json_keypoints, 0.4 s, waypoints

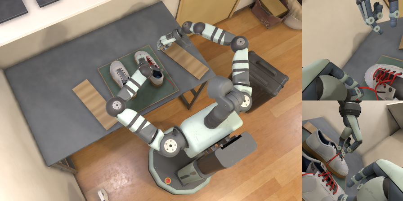R 582 -91 939, 4 31 -95, 26 91 31, 9, tips 13 24 105, 13 54 105, 5 37 63, -8 34 56. L 564 43 921, 17 -14 -98, -95 23 -20, 0, tips 12 -35 105, 14 -43 105, 5 -37 56, -8 -35 50. Base. Camera -35 455 2260, 26 -23 -94, -52 -85 6
{"right": {"points": [577.5, -128.2, 1053.1, 578.4, -104.7, 934.5, 586.1, -78.2, 943.4], "thumb": [12.7, 24.1, 104.5], "index": [12.9, 54.5, 105.2], "middle": [5.4, 36.9, 62.6], "ring": [-8.4, 33.9, 55.8]}, "left": {"points": [544.2, 59.4, 1037.8, 554.7, 45.1, 918.7, 573.7, 40.4, 922.6], "thumb": [12.3, -35.1, 104.6], "index": [14.0, -42.6, 105.2], "middle": [5.3, -36.5, 56.3], "ring": [-8.2, -34.7, 50.0]}, "base": [0.0, 0.0, 0.000]}

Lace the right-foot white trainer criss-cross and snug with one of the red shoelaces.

{"right": {"points": [577.4, -127.9, 1053.2, 578.4, -104.5, 934.6, 586.1, -77.9, 943.4], "thumb": [12.4, 23.6, 104.5], "index": [12.8, 55.0, 105.4], "middle": [4.5, 36.9, 62.1], "ring": [-8.4, 33.1, 55.3]}, "left": {"points": [550.4, 70.6, 1036.1, 555.4, 42.2, 919.1, 574.9, 37.7, 922.9], "thumb": [12.9, -41.5, 102.0], "index": [14.8, -36.2, 102.8], "middle": [5.3, -36.5, 56.9], "ring": [-8.2, -34.3, 50.1]}, "base": [0.0, 0.1, 0.000]}
